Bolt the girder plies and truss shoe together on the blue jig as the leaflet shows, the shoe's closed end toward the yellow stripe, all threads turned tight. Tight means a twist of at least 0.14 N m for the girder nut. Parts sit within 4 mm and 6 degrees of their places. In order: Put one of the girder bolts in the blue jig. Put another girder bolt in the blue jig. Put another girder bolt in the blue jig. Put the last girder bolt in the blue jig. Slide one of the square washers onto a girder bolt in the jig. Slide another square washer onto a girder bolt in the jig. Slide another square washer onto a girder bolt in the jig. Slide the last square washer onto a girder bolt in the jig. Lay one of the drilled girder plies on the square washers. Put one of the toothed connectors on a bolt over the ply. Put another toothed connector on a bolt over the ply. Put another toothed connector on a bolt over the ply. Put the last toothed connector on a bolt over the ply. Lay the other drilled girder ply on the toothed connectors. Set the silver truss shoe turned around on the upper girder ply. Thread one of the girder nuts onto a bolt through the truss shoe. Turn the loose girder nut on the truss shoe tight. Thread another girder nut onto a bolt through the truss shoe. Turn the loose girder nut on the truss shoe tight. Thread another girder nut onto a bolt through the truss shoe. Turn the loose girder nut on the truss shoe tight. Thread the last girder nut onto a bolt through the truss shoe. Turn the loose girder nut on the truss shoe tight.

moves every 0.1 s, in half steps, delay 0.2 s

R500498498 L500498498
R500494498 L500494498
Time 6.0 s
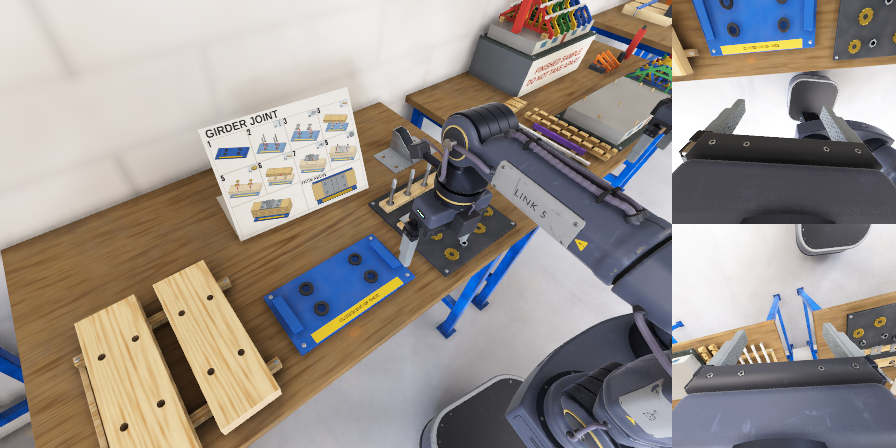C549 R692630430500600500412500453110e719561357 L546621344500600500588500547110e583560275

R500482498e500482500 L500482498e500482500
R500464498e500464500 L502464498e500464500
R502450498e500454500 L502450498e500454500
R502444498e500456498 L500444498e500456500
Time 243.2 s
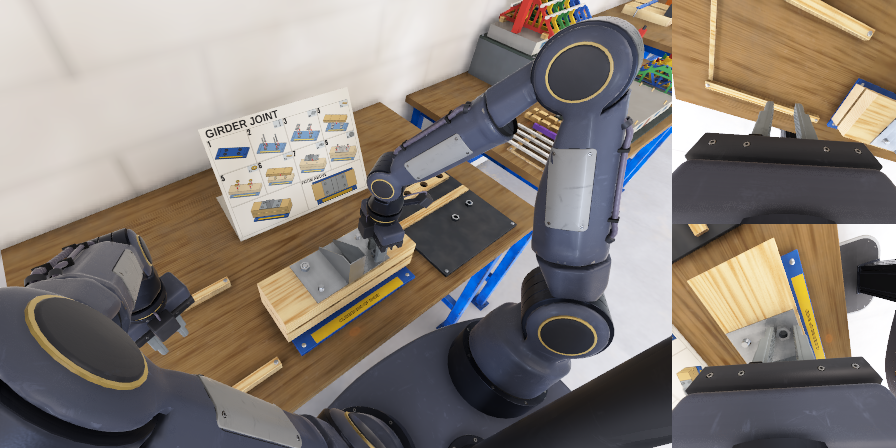C549 R527663371500600500546500411026e572543351 L436649311500600500560500580029e469542258

R500500500500390500500
R502500500500388500500
R502498498500390500500
R502498498500390500500
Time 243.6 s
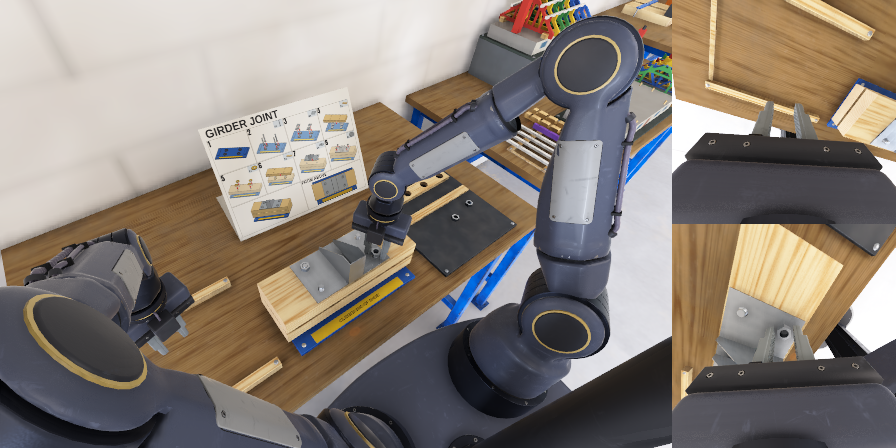C549 R527663371500600500596500472026e576545356 L436649311500600500560500580029e469542258

R502500498500396500500
R502500498500434500500
Re500500500
hold
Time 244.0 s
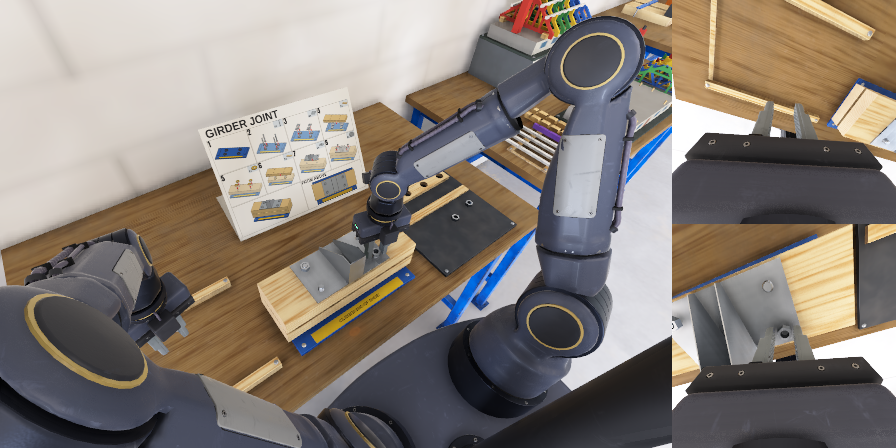C549 R527663371500600500588500548026e580547361 L436649311500600500560500580029e469542258

hold
R502500498500500500474
hold
hold
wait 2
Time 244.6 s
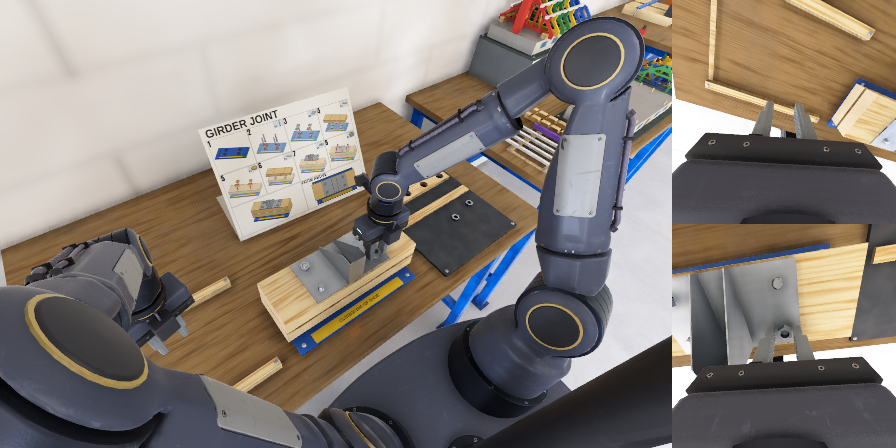C549 R527663371500600500582500557026e580547361 L436649311500600500560500580029e469542258

hold
R502498500500508500500
R502498498500546500500
R502498498500588500500
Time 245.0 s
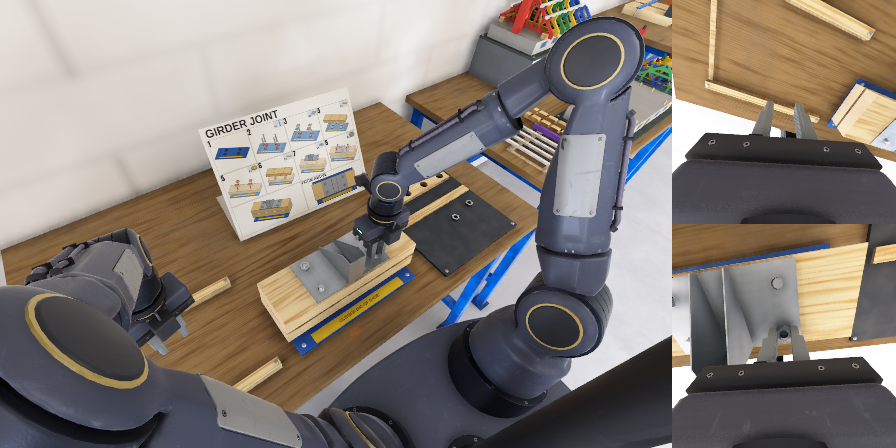C549 R527663371500600500582500557018e580547361 L436649311500600500560500580029e469542258

R502498498500608500500
R502498498500614500500
R502498498500614500500
R500498498500612500500
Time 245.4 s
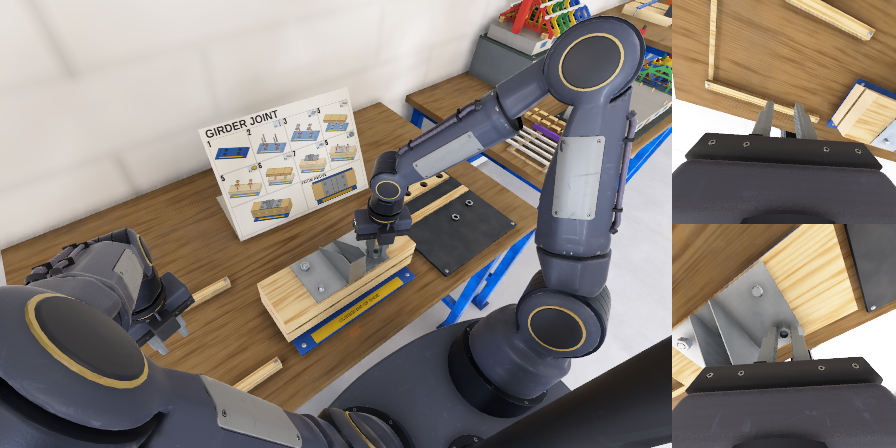C549 R527663371500600500600500509018e578546358 L436649311500600500560500580029e469542258

R502498498500612500500e472490471
R502498498498614500500
R502498498498614500500
R502498498498614500500
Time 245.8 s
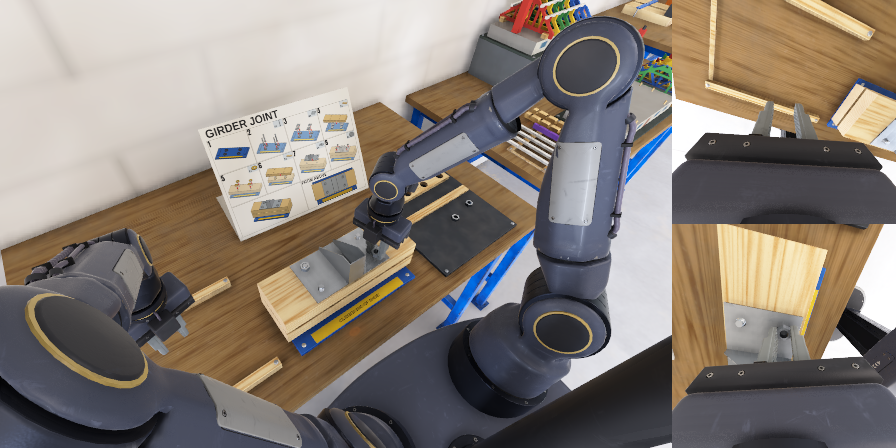C549 R527663371500600501574501433018e574544353 L436649311500600500560500580029e469542258

R502498498500614500500
R503498496500612500500
R503498496498612500500
R502498498498614500500e467500466
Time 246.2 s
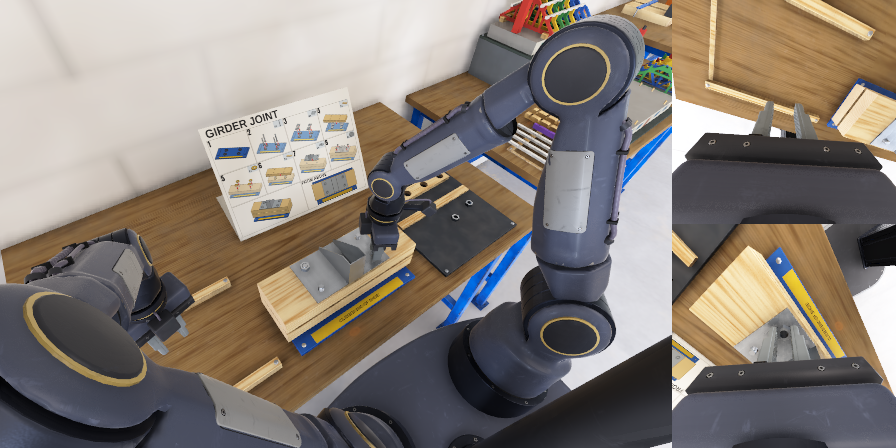C549 R527663371499600500500500400018e569542347 L436649311500600500560500580029e469541258

R502498498498616500500
R503498496498614500500
R503498496500612500500
R503498496500612500500
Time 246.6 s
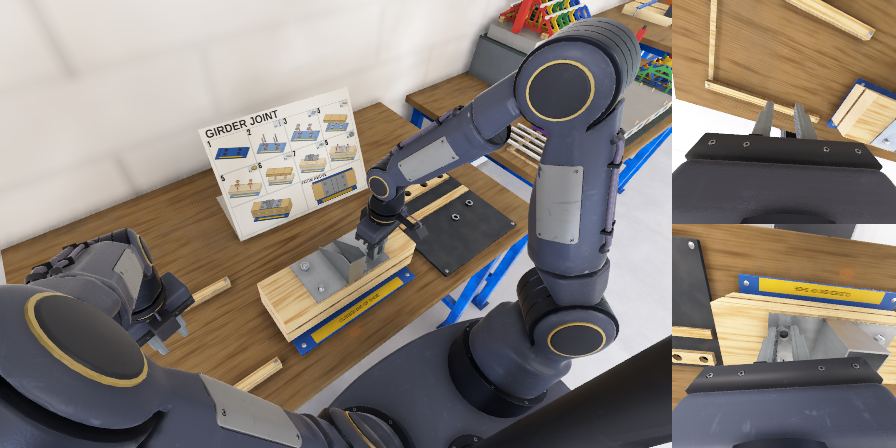C549 R527663371500600500427500432018e563542340 L436649311500600500560500580029e469542258

R502498498498614500500
R502498498498612500500
R500498498500612500500e458512459
R503498496500614500500
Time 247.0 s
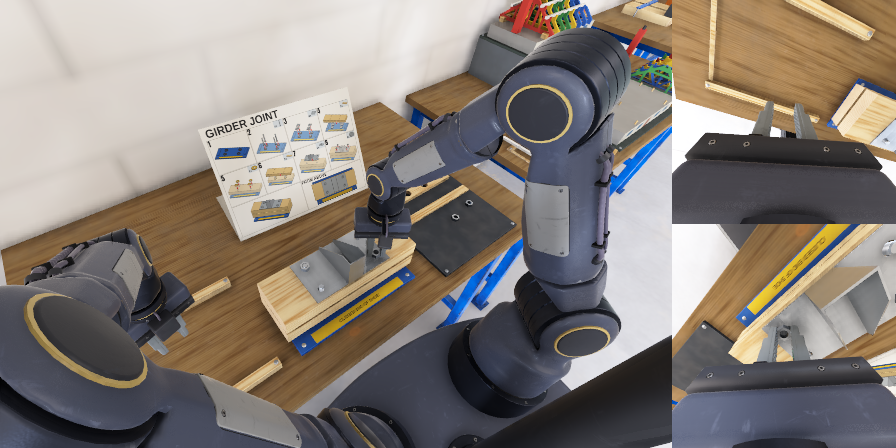C549 R527663371500600500400500507018e556542333 L436649311500600500560500580029e469542258

R503498496500614500500
R502498498500614502500
R502498498500612500500
R500498498498604500500
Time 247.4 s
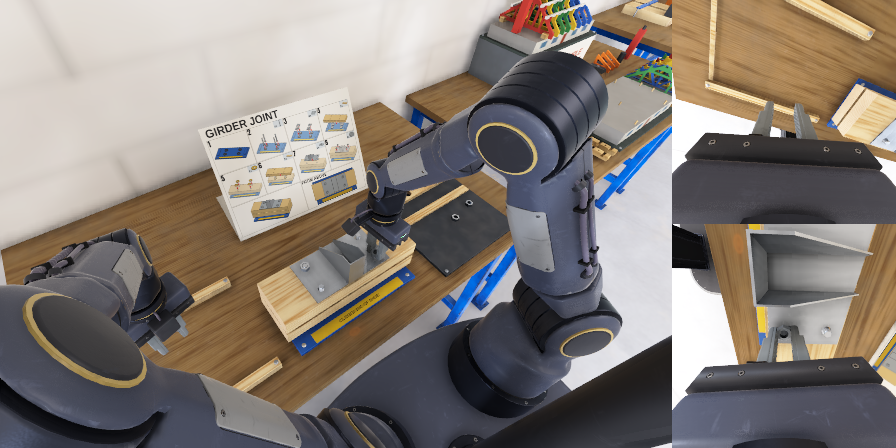C549 R527663371500600500438500578018e548545324 L436649311500600500560500580029e469541258

R500498498500566500500
R502498498500526500500
R502498498
hold
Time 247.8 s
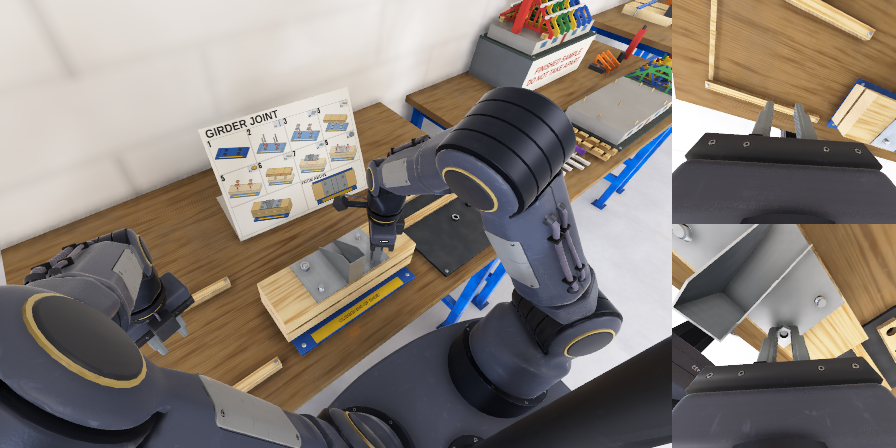C549 R527663371500600500502500600018e540549317 L436649311500600500560500580029e469541258

R502498498500500500510
R502498498500500502508
hold
hold
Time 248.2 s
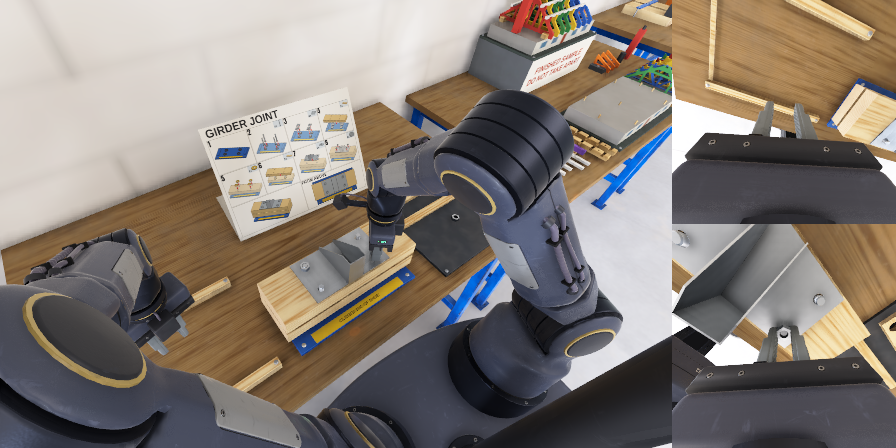C549 R527663371500600501504499600018e540549317 L436649311500600500560500580029e469542258

hold
hold
R502500500500492500500e496504499
R502500498500454500500
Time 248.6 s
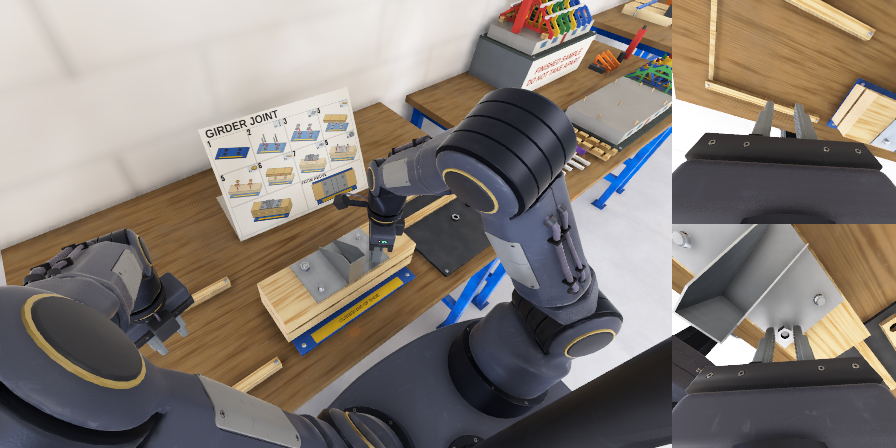C549 R527663371500600500504500600026e541549317 L436649311500600500560500580029e469541258

R502498498500414500500
R504498501500394500500
R504498501500388500500
R502500500500388500500
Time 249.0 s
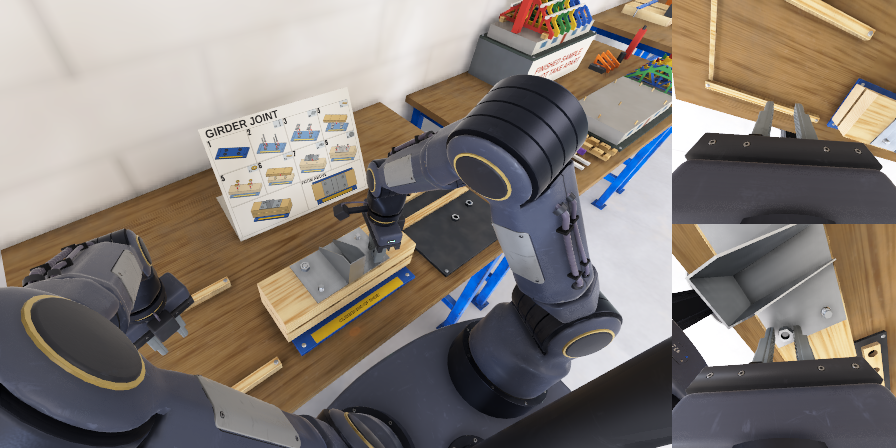C549 R527663371500600500464500593026e543547320 L436649311500600500560500580029e469542258

R502500498500390500500
R502498498500388500500
R502498498500390500500
R502498500500390500500
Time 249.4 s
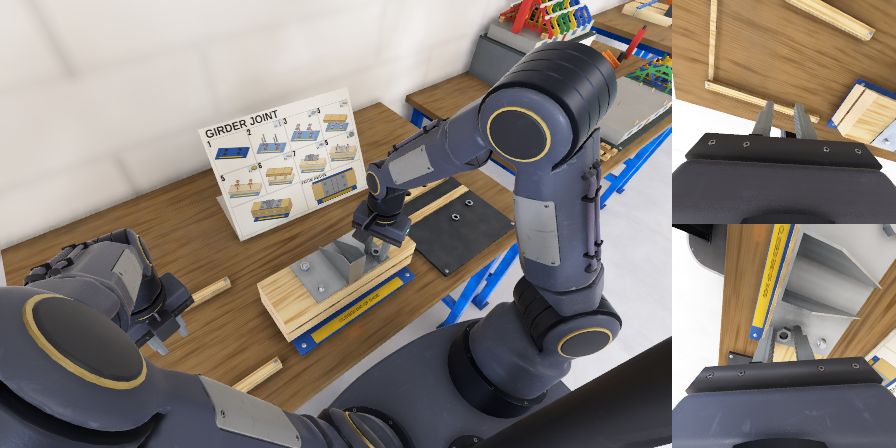C549 R527663371500600500408500538026e552544329 L436649311500600500560500580029e469542258

R502498500500388500500
R502498498500390500500
R502500498500390500500e526500530
R502500498500392500500
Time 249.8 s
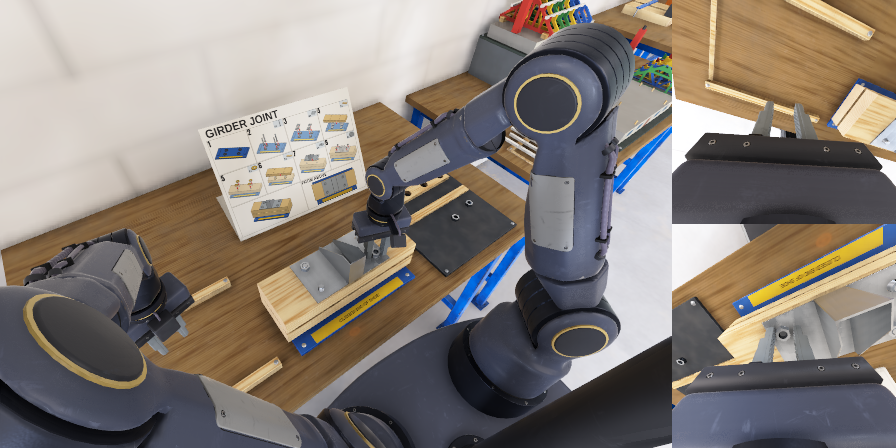C549 R527663371500600500409500459026e560542337 L436649311500600500560500580029e469542258

R502500498500390500500
R504498501500390500500
R504498501500390500500
R502498498500390500500
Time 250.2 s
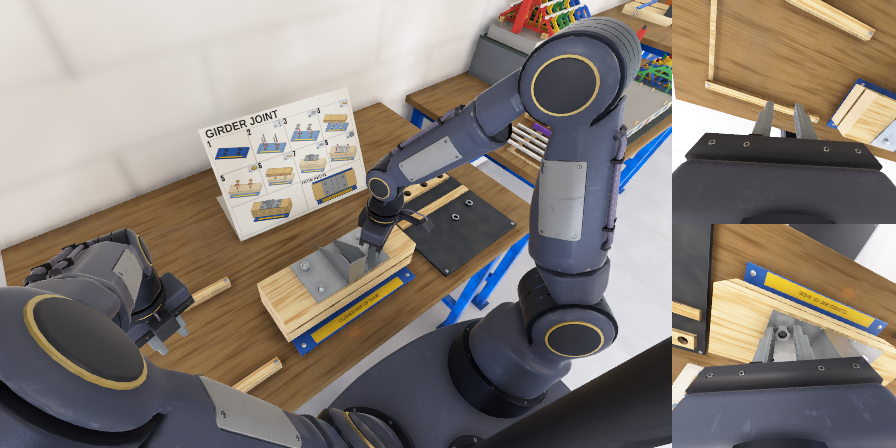C549 R527663371500600500466500406026e565542343 L436649311500600500560500580029e469542258

R502500498500388500500
R502500498500390500500
R502498500500390500500e518508525
R500498498500390500500
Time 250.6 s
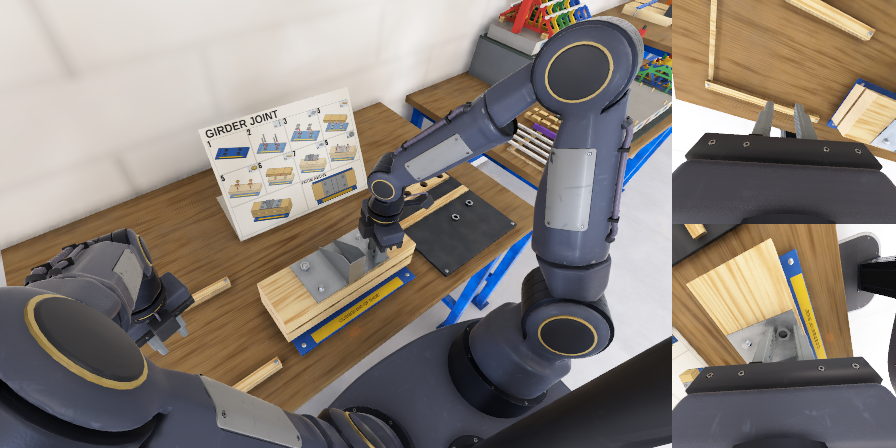C549 R527663371500600500544500410026e571543350 L436649311500600500560500580029e469542258

R500498498500388500500
R502500498500388500500
R502500500500390500500
R502500498500388500500
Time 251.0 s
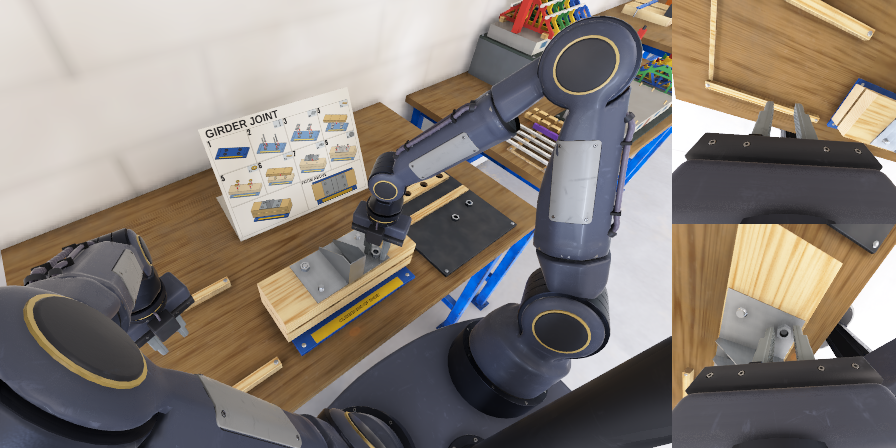C549 R527663371500600500595500469026e575545355 L436649311500600500560500580029e469542258

R502498498500398500500
R502498498500436500500
R502500498500476500500
hold
